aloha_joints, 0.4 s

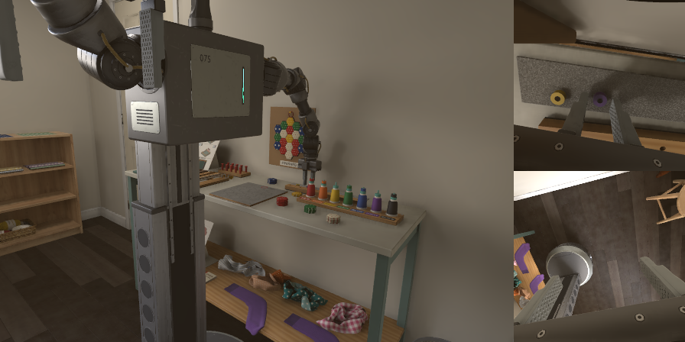R joints -18 134 22 108 -72 38 131, 426 -467 1249, 0 0 -100, 0 -100 0, 110. L joints 71 110 -142 83 -21 13 152, -1 744 830, 0 0 -100, 99 -11 0, 31. Torso joints 819. Base. Camera 721 -604 1226, -60 77 -22, 79 62 2
[1.244, 1.919, -2.471, 1.441, -0.373, 0.233, 2.657, 0.28, -0.318, 2.345, 0.387, 1.889, -1.261, 0.670, 2.278, 1.00, 0.819, 0.000, 0.000, 0.000]

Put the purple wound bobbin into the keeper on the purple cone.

[1.289, 1.897, -2.541, 1.419, -0.344, 0.234, 2.670, 0.28, -0.318, 2.346, 0.387, 1.889, -1.260, 0.670, 2.279, 1.00, 0.819, 0.000, 0.000, 0.000]
